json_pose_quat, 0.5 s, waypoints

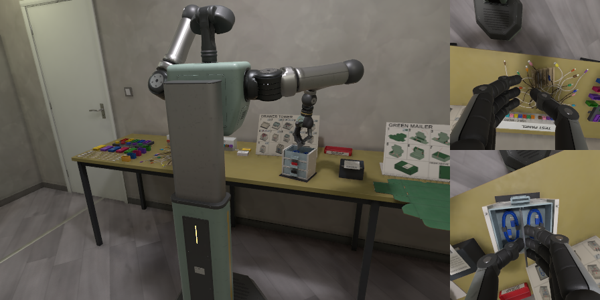R 500 -333 200, 5 12 -99, 31 94 13, 0, tips 0 -9 144, 23 5 146, 0 6 146, -23 6 146. L 398 330 335, 1 1 -100, -1 100 1, 15, tips 0 17 144, 23 -15 146, 0 -16 146, -23 -15 146. Base. Camera -991 -457 659, 88 34 -32, 35 -94 -4
{"right": {"position": [0.500, -0.333, 0.200], "rotation": [0.014, 0.156, 0.985, 0.065], "gripper": 0.000, "thumb": [0.000, -0.009, 0.144], "index": [0.023, 0.005, 0.146], "middle": [0.000, 0.006, 0.146], "ring": [-0.023, 0.006, 0.146]}, "left": {"position": [0.398, 0.330, 0.335], "rotation": [0.003, -0.006, 1.000, 0.005], "gripper": 0.015, "thumb": [0.000, 0.017, 0.144], "index": [0.023, -0.015, 0.146], "middle": [0.000, -0.016, 0.146], "ring": [-0.023, -0.015, 0.146]}, "base": [0.000, 0.000, 0.000]}

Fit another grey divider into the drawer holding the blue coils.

{"right": {"position": [0.498, -0.338, 0.189], "rotation": [0.014, 0.161, 0.985, 0.066], "thumb": [0.000, 0.015, 0.129], "index": [0.023, -0.008, 0.139], "middle": [0.000, -0.006, 0.140], "ring": [-0.023, -0.008, 0.139]}, "left": {"position": [0.398, 0.331, 0.335], "gripper": 0.016, "thumb": [0.000, 0.018, 0.144], "ring": [-0.023, -0.016, 0.146]}}
